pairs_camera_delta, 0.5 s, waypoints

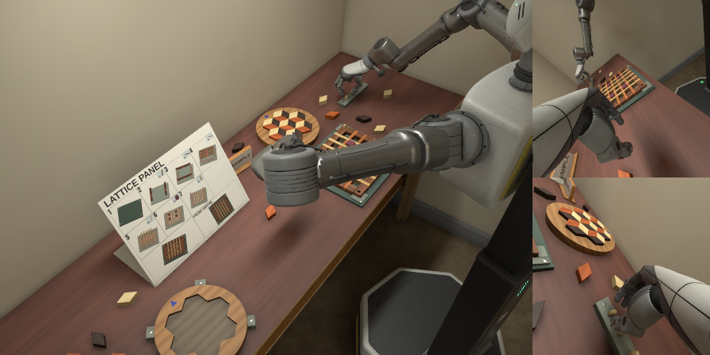R 331 -348 1885, -1 63 77, -99 -12 8, 25, tips 15 30 134, 26 71 135, 7 71 135, -11 43 71. L 96 45 1400, 5 67 74, -62 60 -50, 21, tips 14 -25 134, 17 -77 136, 7 -47 80, -11 -43 71. Base. Camera 1966, -2 -70 -71

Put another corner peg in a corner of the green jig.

R: position x=+0 y=+13 z=+13 rotation rx=-0.1 ry=-0.2 rz=+0.2 grip=-17 thumb thumb_x=+2 thumb_y=+9 thumb_z=+0 index index_x=+0 index_y=-9 index_z=+0 middle middle_x=+0 middle_y=-10 middle_z=+0 ring ring_x=+0 ring_y=+0 ring_z=+0 | L: position x=+0 y=+0 z=+0 grip=-1 thumb thumb_x=+0 thumb_y=+0 thumb_z=+0 index index_x=+0 index_y=+0 index_z=+0 middle middle_x=+0 middle_y=+0 middle_z=+0 ring ring_x=+0 ring_y=+0 ring_z=-1
